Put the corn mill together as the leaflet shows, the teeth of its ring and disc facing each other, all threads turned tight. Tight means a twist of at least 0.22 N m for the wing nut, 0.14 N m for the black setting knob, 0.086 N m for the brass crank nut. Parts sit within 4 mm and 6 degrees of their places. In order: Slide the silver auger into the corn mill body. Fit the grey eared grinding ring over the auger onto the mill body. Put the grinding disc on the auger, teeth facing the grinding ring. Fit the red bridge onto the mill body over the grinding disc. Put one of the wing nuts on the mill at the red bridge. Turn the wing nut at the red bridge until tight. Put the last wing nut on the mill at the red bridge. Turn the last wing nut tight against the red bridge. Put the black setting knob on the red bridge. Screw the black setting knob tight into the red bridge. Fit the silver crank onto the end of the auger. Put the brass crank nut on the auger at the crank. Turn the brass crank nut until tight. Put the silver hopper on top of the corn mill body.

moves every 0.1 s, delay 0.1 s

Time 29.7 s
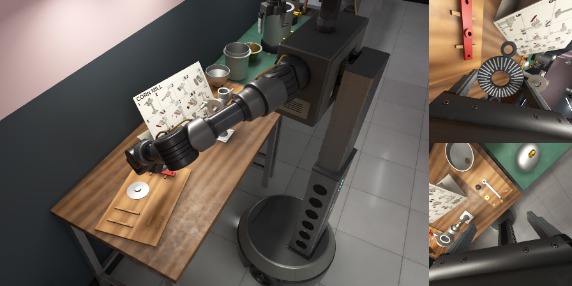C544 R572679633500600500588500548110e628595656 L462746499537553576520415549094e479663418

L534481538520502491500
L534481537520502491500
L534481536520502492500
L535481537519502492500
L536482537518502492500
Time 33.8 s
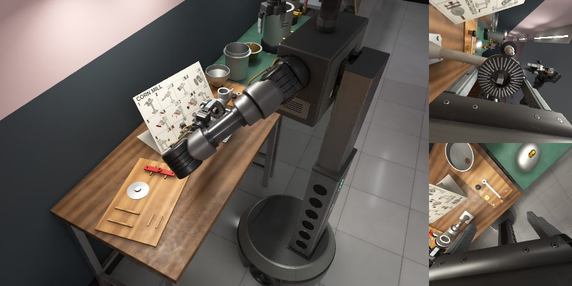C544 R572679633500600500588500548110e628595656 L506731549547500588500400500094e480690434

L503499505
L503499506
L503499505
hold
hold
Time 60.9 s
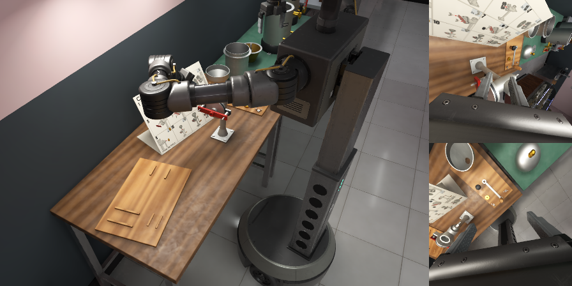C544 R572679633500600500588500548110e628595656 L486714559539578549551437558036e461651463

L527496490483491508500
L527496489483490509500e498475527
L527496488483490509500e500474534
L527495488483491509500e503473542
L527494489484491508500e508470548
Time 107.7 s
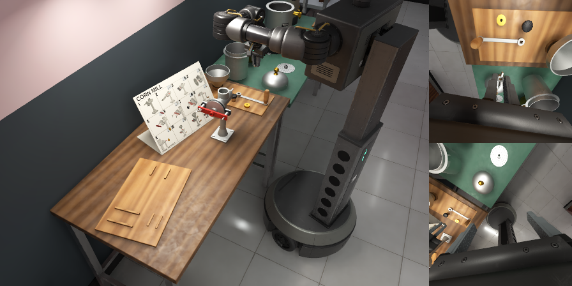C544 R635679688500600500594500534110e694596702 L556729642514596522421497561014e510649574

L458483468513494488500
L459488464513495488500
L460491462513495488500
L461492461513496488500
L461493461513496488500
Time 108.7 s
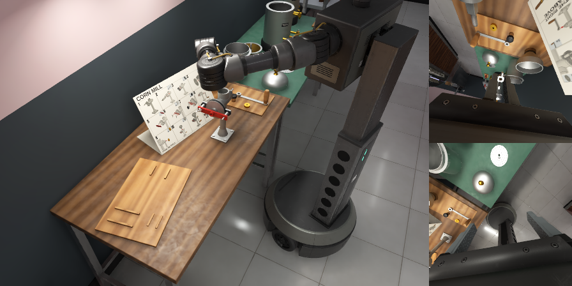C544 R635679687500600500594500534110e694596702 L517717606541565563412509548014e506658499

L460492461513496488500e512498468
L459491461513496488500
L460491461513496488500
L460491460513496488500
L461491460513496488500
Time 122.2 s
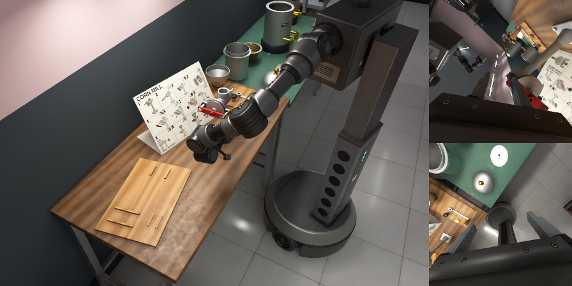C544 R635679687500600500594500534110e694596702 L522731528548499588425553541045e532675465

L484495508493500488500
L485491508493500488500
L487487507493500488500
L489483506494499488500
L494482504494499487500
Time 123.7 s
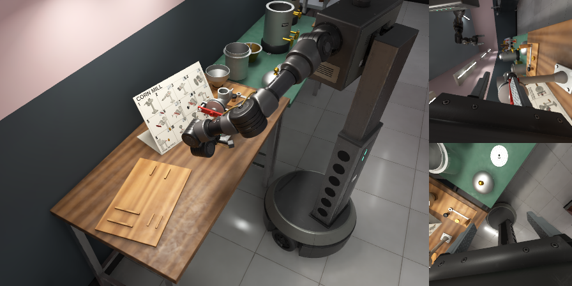C544 R635679687500600500594500534110e694596702 L520725529547499588473595515045e533674464

L499502500499500499500
L496507502497500495500
L493511504495500491500
L488510506493500489500
L484506508493500488500
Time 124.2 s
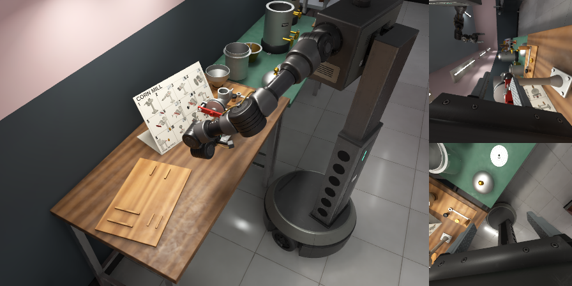C544 R635679687500600500594500534110e694596702 L519727530548499588482598511045e530674466

L482502509493500488500
L484501509494500489500
L493506506496500493500
L503512502498500497500
L507511499
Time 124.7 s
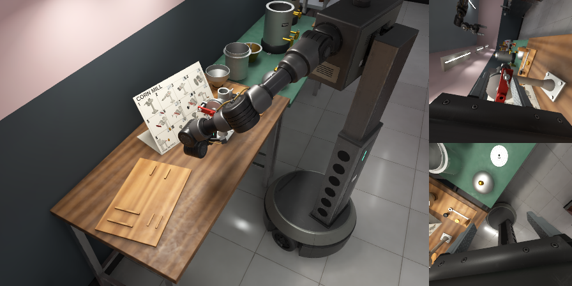C544 R635679688500600500594500534110e694596702 L513730534548499588499600502046e527675470

hold
hold
hold
hold
L500500500500500500460
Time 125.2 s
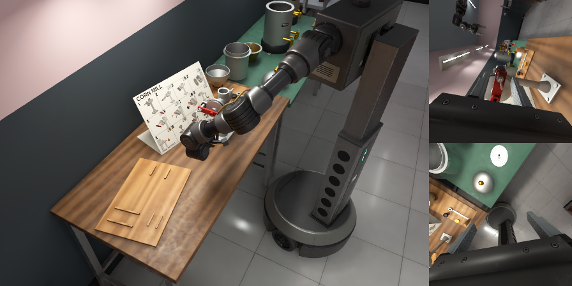C544 R635679687500600500594500534110e694596702 L515732533548500588499600501046e527676470

L500500500500500500460
L500499500500500500460
L500499500500500500471
hold
hold
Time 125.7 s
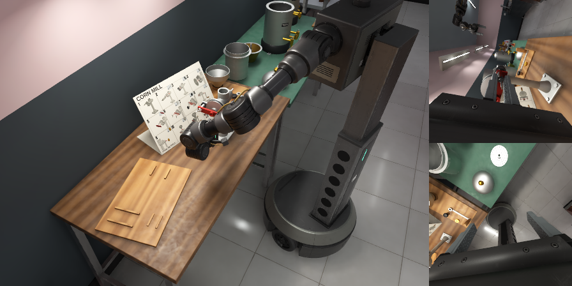C544 R635679688500600500594500534110e694596702 L514731534548500588499600501013e527676470

L500501500503500505500
L500501500508500514500
L500501500512500522500
L500501500513500525500
L500501500513500525500
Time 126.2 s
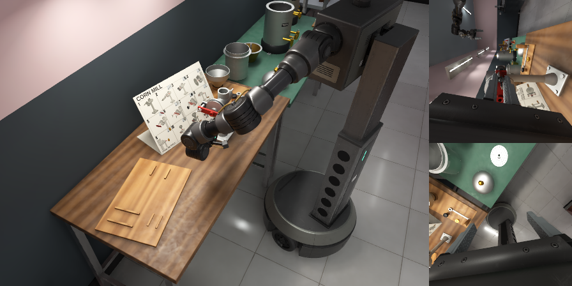C544 R635679688500600500594500534110e694596702 L514731534548500588475596514013e528675469

L500501500514500526500
L500501500514500526500
L500501500514499526500
L500501500514499525500
L500501500513500525500
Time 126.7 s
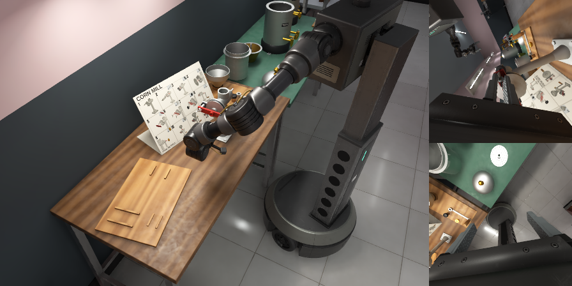C544 R635679688500600500594500534110e694596702 L514731534548499588438571534013e530675467

L500500500513500526500
L500500500513500526500
L500500500514500525500
L500500500514500525500
L500500500514500525500
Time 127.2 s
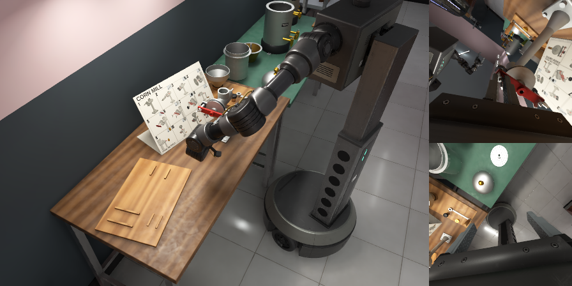C544 R635679688500600500594500534110e694596702 L514731534548499588416529546013e531674465

L500500500513500525500
L500500500513500525500
L500500500514500525500
L500500500512500522500
L500500500509500517500
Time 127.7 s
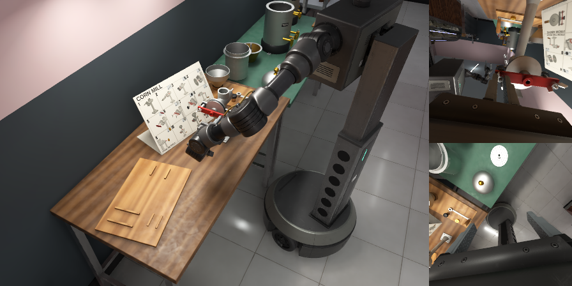C544 R635679688500600500594500534110e694596702 L514731534548500588413484547013e532673464

L500500500499500497500
hold
hold
L500500500499500499500
hold
L500500500499500499533
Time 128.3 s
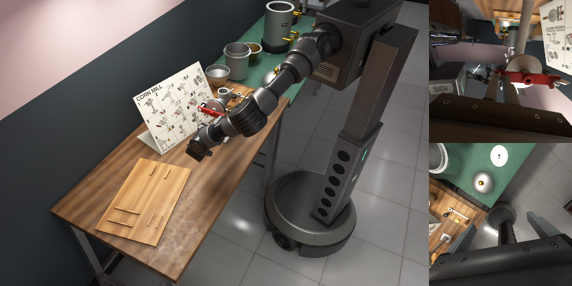C544 R635679688500600500594500534110e694596702 L514731534548499588413486547013e532673464

hold
hold
hold
hold
hold
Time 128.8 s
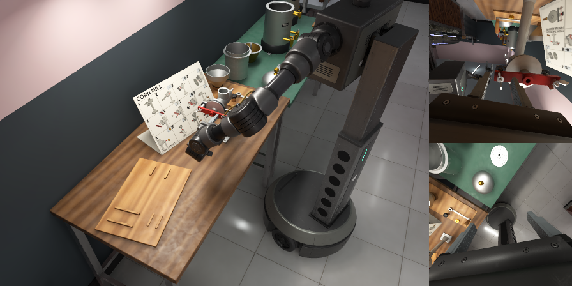C544 R635679688500600500594500534110e694596702 L514732534548500588413487548046e532673464

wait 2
L495499491500500500506
L487498482
L475492480499500501500
L464484485498500502500
L455475497497500502500
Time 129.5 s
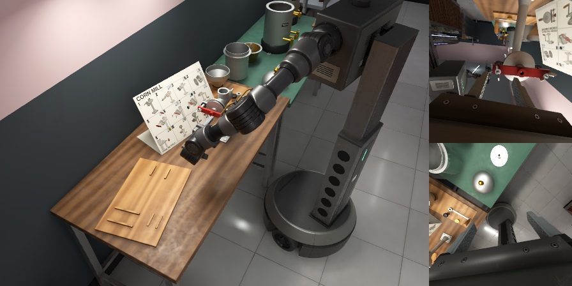C544 R635679687500600500594500534110e694596702 L506729527548501588413486548052e529670466

L453471509497500502500
L457473525497499502500
L464478537497498503500
L470482548498498503500
L474485553499498503500
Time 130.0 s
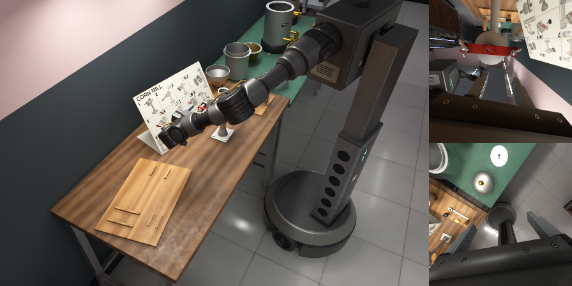C544 R635679687500600500594500534110e694596702 L486717539547508588413485547052e521667474

L479488557498498503500
L484489558496498504500
L495492559493498505500
L508496557490498506500
L523501552486498508500
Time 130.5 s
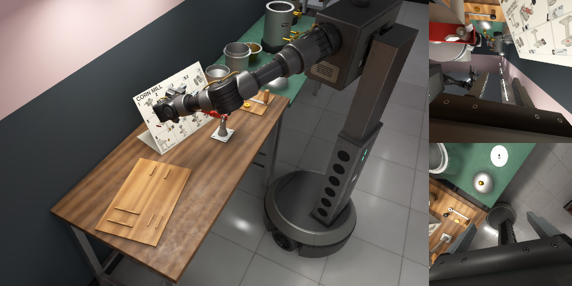C544 R635679688500600500594500534110e694596702 L481713568544518588413484546052e514663484

L534506546483498509500
L541509541482499509500
L544510538481499508500
L544509538481499509500
L544509538481499509500
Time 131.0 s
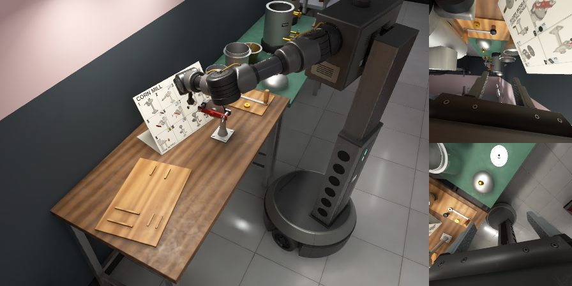C544 R635679687500600500594500534110e694596702 L500716589537549579414486549052e512656485

L543509538482500509500
L543509538482500508500
L542509538482499508500e481499548
L542509538482499508500e480495560
L542508538481499509500e481493574
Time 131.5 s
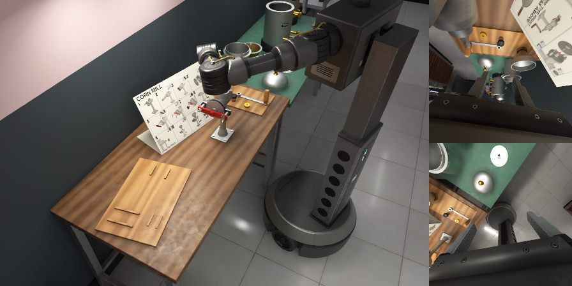C544 R635679687500600500594500534110e694596702 L519721606528573562415489552052e506657499

L543508538481499509500
L542509537481499509500
L540511536482500509500
L535518534481500509500
L527527531481500508500
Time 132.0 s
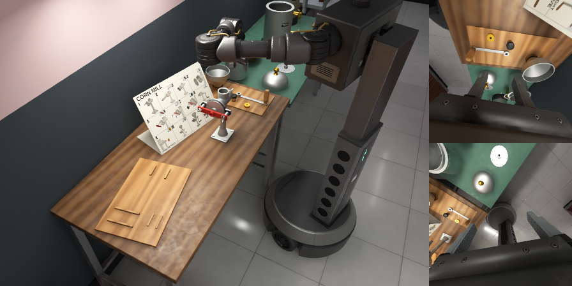C544 R635679688500600500594500534110e694596702 L541727625514593533416493554052e502653550

L513539525482502508500
L499549517484503507500e525514557
L486555508487504506500e521520539
L478555503489504504500
L476550499492504503500
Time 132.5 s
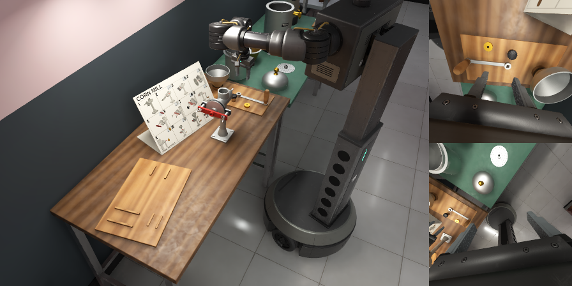C544 R635679688500600500594500534110e694596702 L540750633504600507419499559052e513660577

L479543499494503503500
L484532499496502503500
L489521500497502502500
L495511500
L498504500
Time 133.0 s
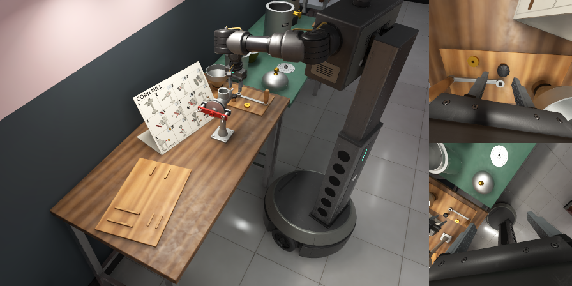C544 R635679688500600500594500534110e694596702 L533764633501600499422501563052e518668582

hold
hold
L498507502
L496515503501499501500
L497523503
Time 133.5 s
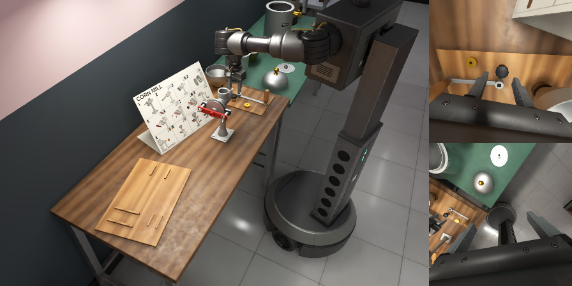C544 R635679688500600500594500534110e694596702 L532767634500600500422501562052e519669582

L498524501
L499521500
L499515499
L500507500
L501503500
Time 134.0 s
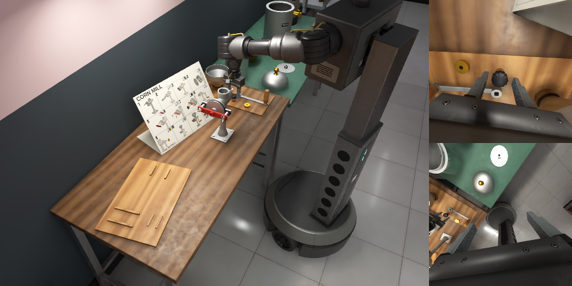C544 R635679688500600500594500534110e694596702 L531776634500600500421500562052e521675583

hold
hold
hold
L500500500500500500470
hold
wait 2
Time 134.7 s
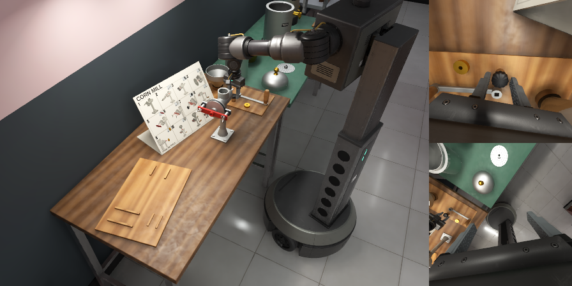C544 R635679688500600500594500534110e694596702 L531776634500600500421500562035e522675583

hold
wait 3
L500488500
L500476500e493482499
L500461500500499500500
L502453499500498499500
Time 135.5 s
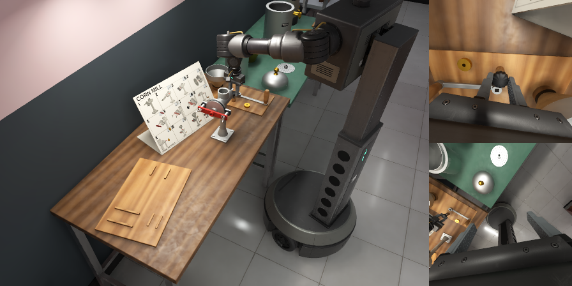C544 R635679688500600500594500534110e694596702 L531770634500600500421500562032e520672583

L507446498502493498500
L513446497503488496500e485469487
L517453497504484495500e487470487
L519459496504482494500e489472488
L520464496505481494500
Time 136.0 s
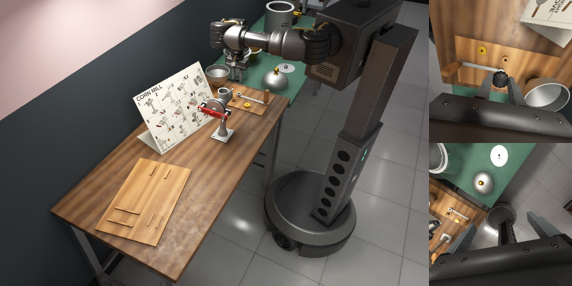C544 R635679688500600500594500534110e694596702 L537744633505600506410501544032e512655576

L519467495505481493500
L514469492505481492500
L508471489506482491500
L500473486507483490500
L494476482508485488500
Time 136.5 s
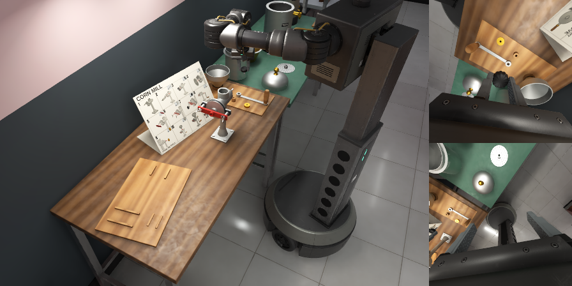C544 R635679688500600500594500534110e694596702 L543729629514597519402511515032e506651563

L486480477509486487500
L480484474509488486500
L473488471510490485500
L468490470510491484500
L465492468511492484500
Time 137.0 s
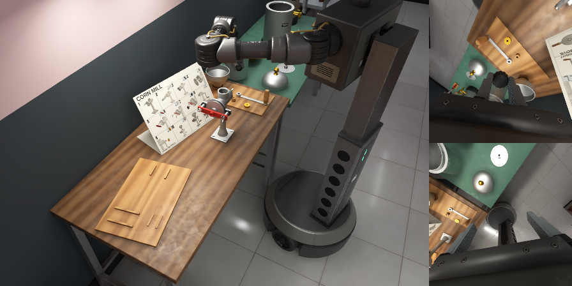C544 R635679688500600500594500534110e694596702 L533721616531587538406534499032e500654530

L464492468511492484500
L463492468511492484500
L463491468511492484500
L463491467511492484500
L463491468511492484500
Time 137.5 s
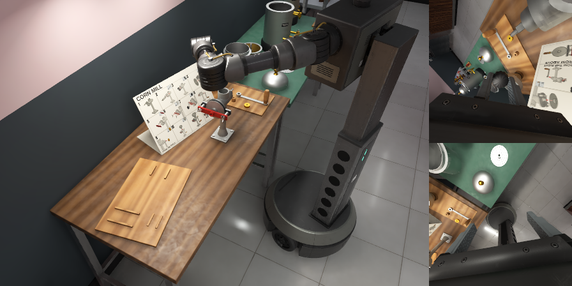C544 R635679687500600500594500534110e694596702 L515717600546567558419559495032e505657501

L462491467511492484500
L463491468511492484500
L463491467511492485500
L462491467510492485500
L462491467510492484500
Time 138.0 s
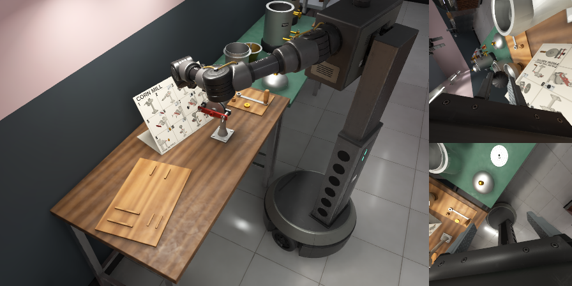C544 R635679687500600500594500534110e694596702 L496712584551542575438579498032e510659490

L463491466510492483500
L468493463509492483500
L473496459507492482500e504508494
L483501455504493481500e506509492
L492506450501495481500e507508490
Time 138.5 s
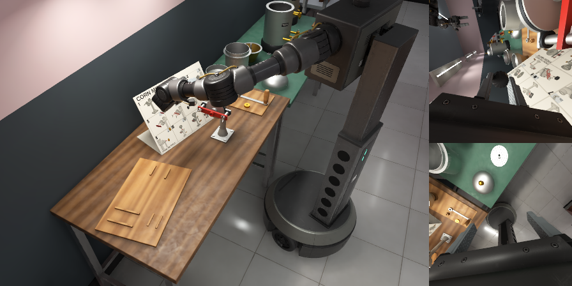C544 R635679688500600500594500534110e694596702 L481710564549516586465594503032e511663488

L503510448498496481500
L511514446495497481500
L516516447493498480500
L517517450493499481500
L520520461494499482500
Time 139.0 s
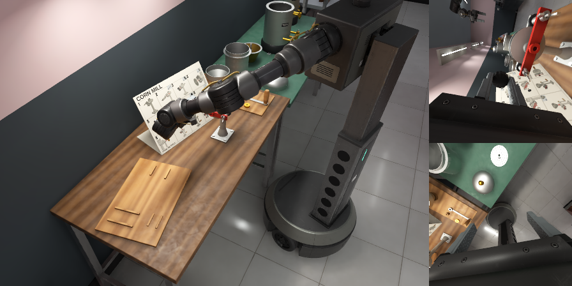C544 R635679687500600500594500534110e694596702 L485716538547507588497600494032e516665481

L522524474495499484500
L524527489497500486500
L523527499498501488500
L519522504498500491500
L514516504498500493500
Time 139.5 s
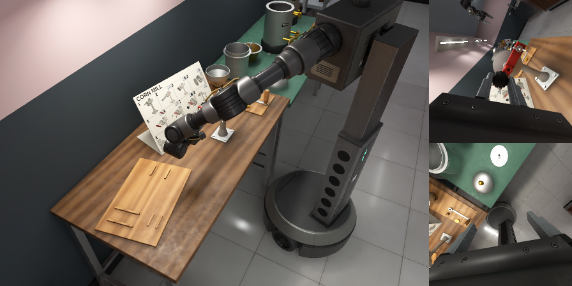C544 R635679688500600500594500534110e694596702 L495729532547501588520597488032e517672482

L508509502
hold
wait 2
L500500501
L500501502
L501502504
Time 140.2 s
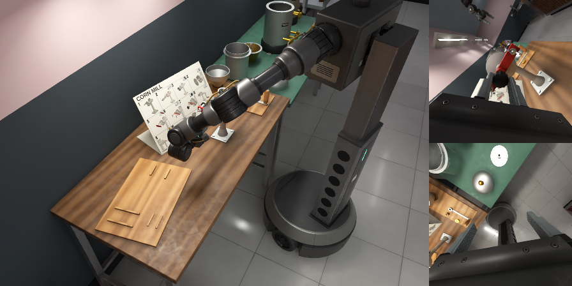C544 R635679688500600500594500534110e694596702 L497731533548500588523597487032e518674482

L502501505
L503501505
L504500505
L504500506
L503499506
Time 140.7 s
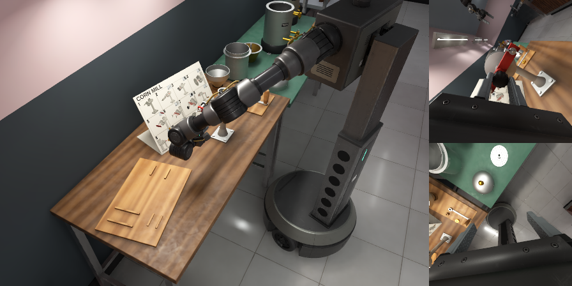C544 R635679687500600500594500534110e694596702 L498732535548500588523597487032e518675483

L503500506
L503500506
L503500506
hold
hold
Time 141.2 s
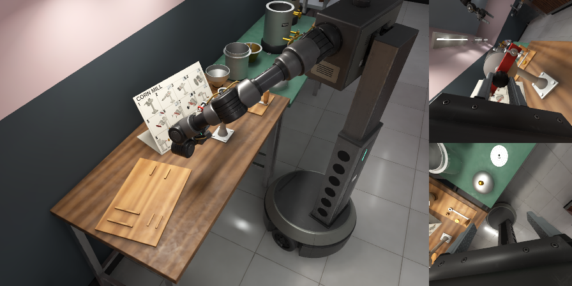C544 R635679687500600500594500534110e694596702 L500732537547500588523597488032e518675483

hold
hold
L501500502510500519500
L501500502521500538500
L501499502527500549500
L501499502527500551500
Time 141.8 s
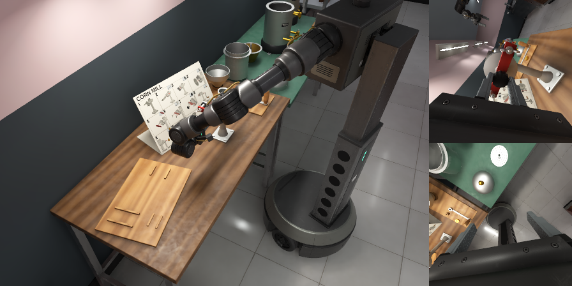C544 R635679687500600500594500534110e694596702 L500732537547500588492600505032e520676480

L501499502527500551500
L501499502528500552500
L501499502528500552500
L501499502528500552500
L501499502528500552500
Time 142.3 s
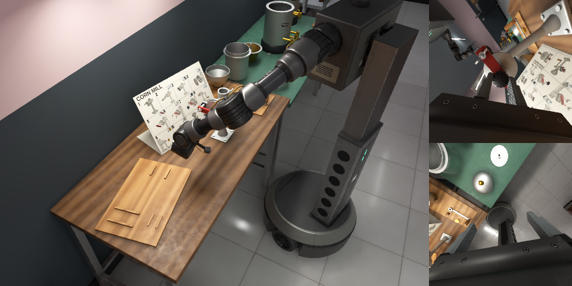C544 R635679687500600500594500534110e694596702 L500732537548500588423548542032e523676475

L501499502528500552500
L501499502527500551500
L501499502527500551500
L501499502527500551500
L501499502528500551500
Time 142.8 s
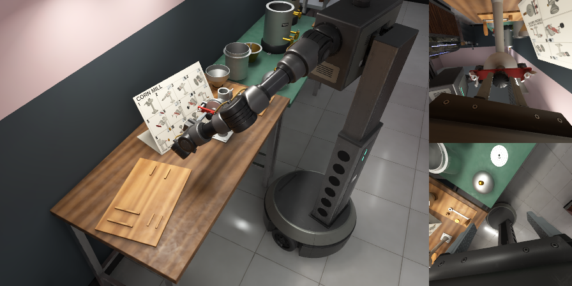C544 R635679687500600500594500534110e694596702 L500732538548500588422454542032e526677472

L501499502528500551500
L501499502528500551500
L501499502528500551500
L501499501527500549500
L500499499521500540500
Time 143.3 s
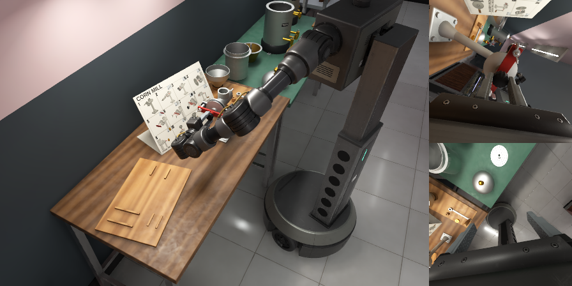C544 R635679687500600500594500534110e694596702 L500732538548500588481402510032e528680472

L500499498515500527500
L499499498508500514500
hold
hold
hold
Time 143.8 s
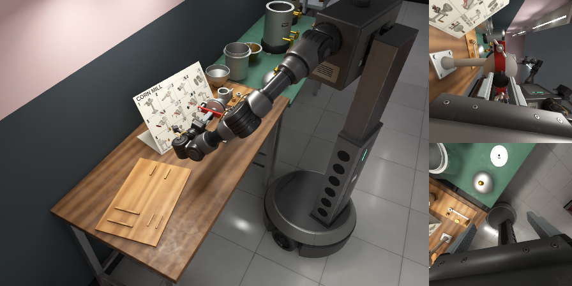C544 R635679688500600500594500534110e694596702 L500732538548500588523403488032e529682472

hold
L500500500
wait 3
L500500499500500500510
hold
hold
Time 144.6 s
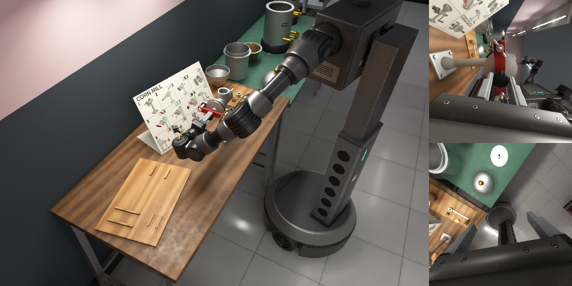C544 R635679688500600500594500534110e694596702 L500732538548500588523403488037e529682472

hold
L500501500
L500503501
L502505500
L509508496
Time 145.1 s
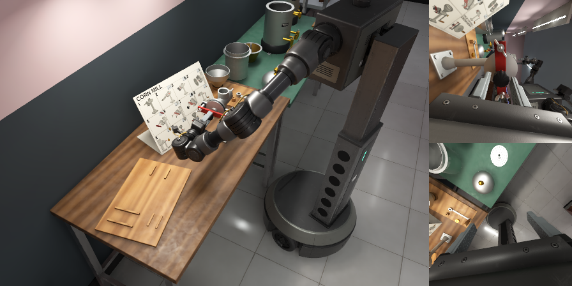C544 R635679688500600500594500534110e694596702 L500732538548500588523403488042e529683473

L514511493
L512518494
L504523498
L493523504
L486519508
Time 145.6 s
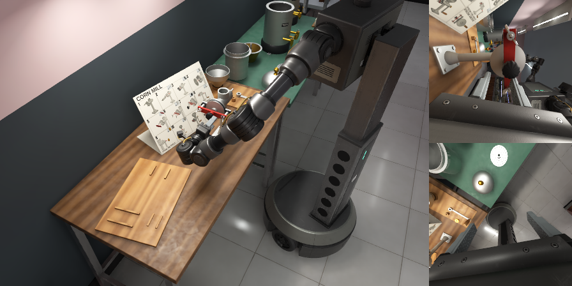C544 R636679687500600500594500534110e694596702 L504739535548499588523404487042e531689474

L481509511
L478499513
L477491513
L482486511
L489481507
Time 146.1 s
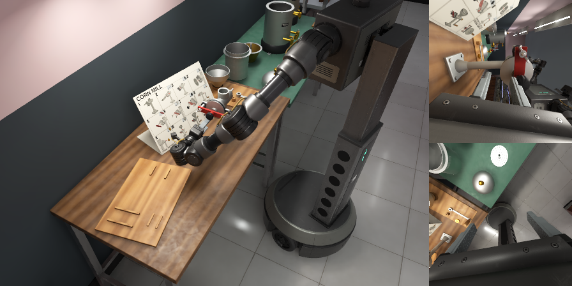C544 R635679688500600500594500534110e694596702 L495742540548500588523403488041e527693483

L498477502
L508477497
L513482494
L520492490
L523501488
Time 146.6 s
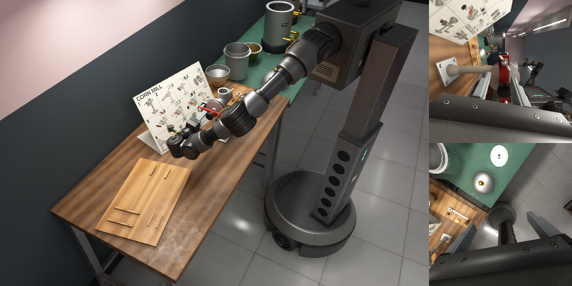C544 R635679688500600500594500534110e694596702 L495733541547500588523403488042e527684475

L524507488
L519512490
L512518494
L504524498
L494525503
